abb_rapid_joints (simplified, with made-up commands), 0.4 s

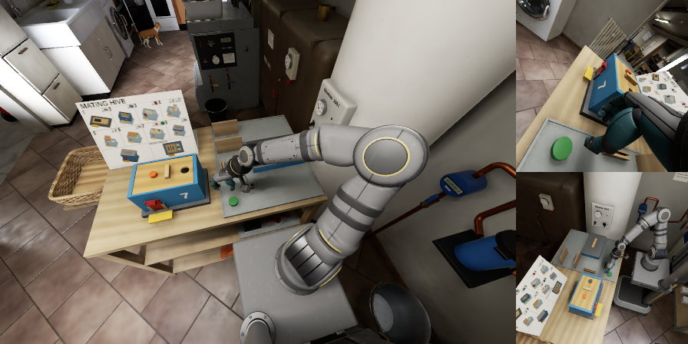R joints 68 30 91 134 -3 21 -50, 360 181 128, 1 0 -100, 36 93 1, 38, tips 13 14 104, 17 65 105, 3 65 105. Torso joints 533. Base. Camera 10 141 695, 56 -14 -81, -24 -97 0
MoveAbsJ [67.8,29.7,90.5,134.1,-2.7,21.0,-50.4], v10, fine, tool0;
g_MoveTo 37.9;
Set_thumb [12.9,14.2,104.2];
Set_index [17.4,64.7,104.9];
Set_middle [3.3,64.6,104.9];
Set_torso [532.8];
Set_base [0.0,0.0,0.0];

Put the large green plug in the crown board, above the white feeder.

MoveAbsJ [60.1,35.8,75.9,138.2,-8.2,12.7,-55.9], v150, fine, tool0;
g_MoveTo 38.2;
Set_thumb [13.0,13.9,104.3];
Set_index [17.4,64.6,104.9];
Set_middle [3.3,64.8,105.0];
